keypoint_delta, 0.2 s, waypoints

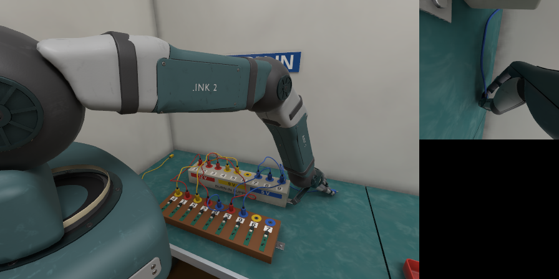R 412 491 620, 77 63 -5, 8 -1 100, 0, tips 15 35 124, 16 57 126, 7 43 69. Base. Camera 508, -2 39 92, 100 6 0

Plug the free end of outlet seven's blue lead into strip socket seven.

R512477504478522497479522488t500507498i501493498m500500497 B500500500
